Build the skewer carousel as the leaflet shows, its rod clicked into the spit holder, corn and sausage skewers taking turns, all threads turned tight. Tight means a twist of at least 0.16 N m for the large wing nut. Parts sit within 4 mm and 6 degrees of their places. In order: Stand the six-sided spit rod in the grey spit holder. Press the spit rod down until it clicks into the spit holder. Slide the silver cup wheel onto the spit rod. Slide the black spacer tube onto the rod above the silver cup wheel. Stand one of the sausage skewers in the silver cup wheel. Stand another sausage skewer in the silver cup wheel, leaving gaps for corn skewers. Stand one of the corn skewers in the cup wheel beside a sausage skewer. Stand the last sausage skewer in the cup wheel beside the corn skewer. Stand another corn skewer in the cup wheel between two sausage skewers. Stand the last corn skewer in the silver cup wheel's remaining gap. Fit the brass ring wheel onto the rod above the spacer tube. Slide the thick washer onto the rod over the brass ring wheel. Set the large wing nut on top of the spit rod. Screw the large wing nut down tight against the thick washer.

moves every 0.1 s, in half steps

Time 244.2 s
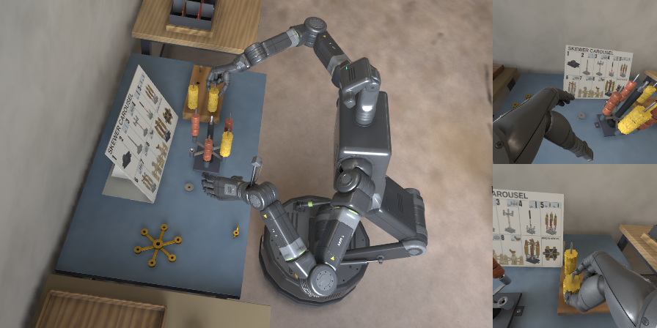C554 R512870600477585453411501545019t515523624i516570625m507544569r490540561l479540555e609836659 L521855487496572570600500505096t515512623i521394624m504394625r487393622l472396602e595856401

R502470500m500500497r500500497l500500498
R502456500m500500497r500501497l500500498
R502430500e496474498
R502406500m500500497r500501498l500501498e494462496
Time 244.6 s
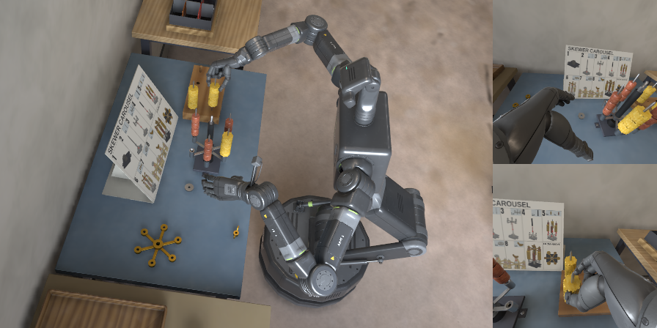C554 R512863600477585453411501545019t515523624i516570625m507544566r490540559l479540553e609834659 L521855487496572570600500505096t515512623i521394624m504394625r487393622l472396602e595856401

R500390498
R498388492500498500500
R489396480500492500500m500501498r500501499l500501499
R480406467500486500500
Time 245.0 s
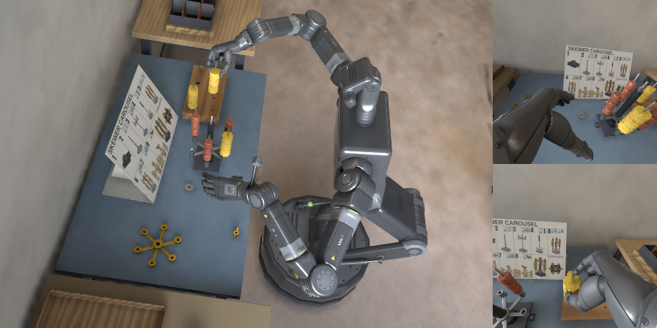C554 R511842598478585452410500543019t515523624i516570625m507544564r490541557l479541552e605826657 L522855487496572570600500505096t515512623i521394624m504394625r487393622l472396602e595856401

R470418449500480500500
R461428436500474502500t502511498r499501499
R452442420500468502500e429466443
R446452410498464502500
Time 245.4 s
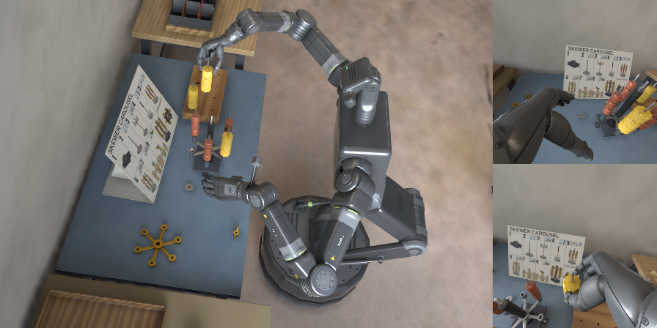C554 R502827584488585449403500524020t516523624i516570625m507545563r490542556l478541551e592820648 L521855487496572570600500505096t515512623i521394624m504394625r487393622l472396602e595856401

R442466405500462500500
R441478403500460500500
R441496403500460500500
R441510403498460502500
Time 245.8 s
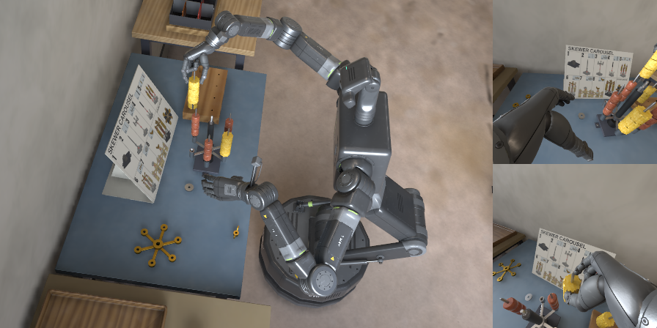C554 R491824565503585448400501497020t516523624i516570625m507545563r490542556l478541551e577817632 L521855486496572570600500505096t515512623i521394624m504394625r487393622l472396602e595856401

R442528405498460502500
R444538409500462502500
R458544416500466502500
R475544425500470502500
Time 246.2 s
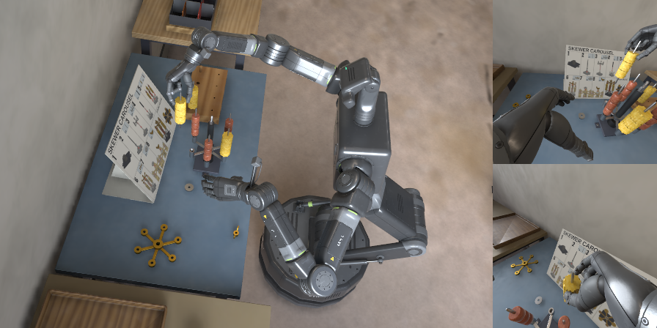C554 R482831549514585449403501474020t516523624i516570625m507545563r490542556l478541551e565820610 L521855486496572570600500505096t515512623i521394624m504394625r487393622l472396602e595856401

R497542440498476502500e479514445
R518536453498482500500
R539530472500490500500
R551528484500494500500
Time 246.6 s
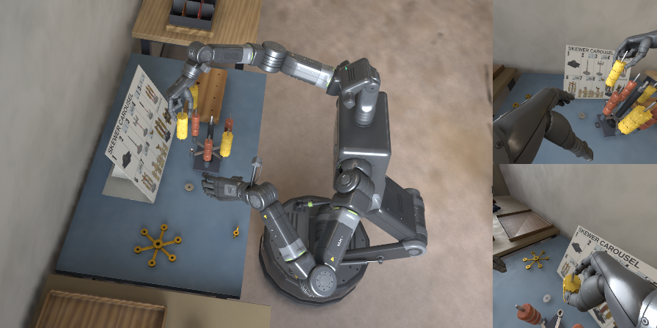C554 R485840538521585452408501461020t516523624i516570625m507545563r490542556l478541551e562824605 L521855486496572570600500505096t515512623i521394624m504394625r487393622l472396602e595856401

R552522492
R546516496
R534510498
R522504499
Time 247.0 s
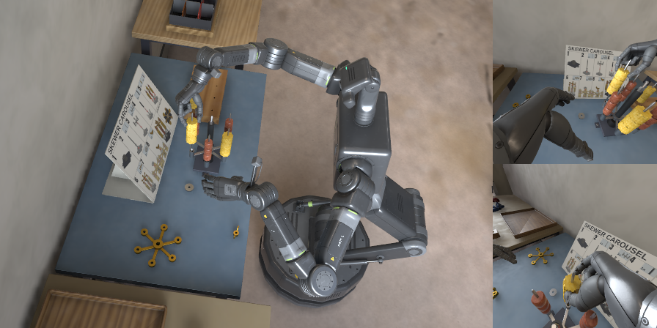C554 R493843537521585452408500461020t516523624i516570625m507545563r490542556l478541551e565828614 L521855486496572570600500505096t515512623i521394624m504394625r487393622l472396602e595856401

hold
R504498502
hold
hold
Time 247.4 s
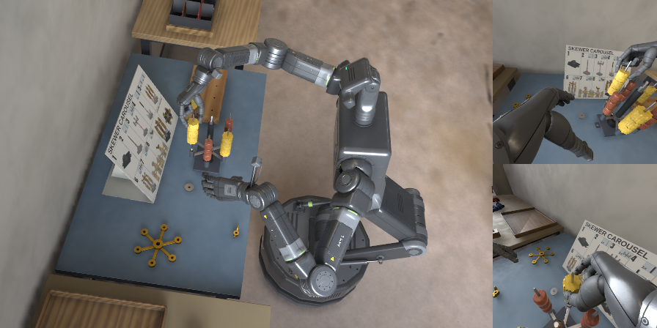C554 R493844537521585452408501460020t516523624i516570625m507545563r490542556l478541551e565829614 L521855486496572570600500505096t515512623i521394624m504394625r487393622l472396602e595856401

hold
hold
hold
R504496504
